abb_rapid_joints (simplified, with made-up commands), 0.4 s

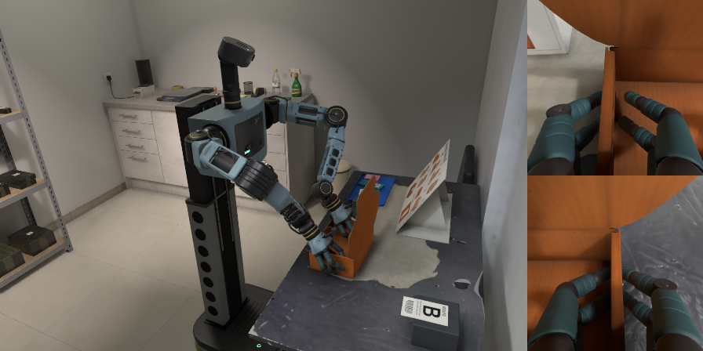R joints 88 24 -137 106 -159 61 34, 500 -131 34, 67 -5 -74, -3 -100 3, 5, tips 18 -10 129, 19 11 129, -19 11 129, -19 -11 128. L joints 85 20 -133 102 -157 61 31, 500 93 30, 66 1 -76, 0 -100 -1, 20, tips 18 19 130, 19 -18 130, -19 -18 130, -19 11 127. Torso joints 720. Base. Camera 830 -1134 856, -47 78 -41, 87 48 -7
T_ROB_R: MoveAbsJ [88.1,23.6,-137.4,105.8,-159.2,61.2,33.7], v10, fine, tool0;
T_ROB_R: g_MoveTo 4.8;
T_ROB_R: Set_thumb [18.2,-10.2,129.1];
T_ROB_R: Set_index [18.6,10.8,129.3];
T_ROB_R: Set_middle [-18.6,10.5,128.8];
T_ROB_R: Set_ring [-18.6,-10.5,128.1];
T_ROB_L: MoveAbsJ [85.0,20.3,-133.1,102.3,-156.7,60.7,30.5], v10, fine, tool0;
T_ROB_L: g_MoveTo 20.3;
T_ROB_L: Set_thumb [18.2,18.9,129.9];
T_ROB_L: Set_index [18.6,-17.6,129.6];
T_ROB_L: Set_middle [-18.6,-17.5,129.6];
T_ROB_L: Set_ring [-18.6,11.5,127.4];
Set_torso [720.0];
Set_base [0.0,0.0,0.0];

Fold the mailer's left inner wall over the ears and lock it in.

T_ROB_R: MoveAbsJ [87.5,26.4,-134.3,108.2,-157.5,62.7,30.3], v40, fine, tool0;
T_ROB_R: g_MoveTo 34.1;
T_ROB_R: Set_thumb [18.2,-30.1,130.3];
T_ROB_R: Set_index [18.6,30.9,130.6];
T_ROB_R: Set_middle [-18.6,30.0,130.2];
T_ROB_R: Set_ring [-18.6,-32.4,129.5];
T_ROB_L: MoveAbsJ [87.1,21.6,-132.8,105.7,-155.8,61.9,29.9], v40, fine, tool0;
T_ROB_L: g_MoveTo 69.5;
T_ROB_L: Set_thumb [18.2,43.0,131.4];
T_ROB_L: Set_index [18.6,-42.8,130.8];
T_ROB_L: Set_middle [-18.6,-42.6,130.8];
T_ROB_L: Set_ring [-18.6,45.4,131.0];
Set_base [0.2,0.1,0.0];
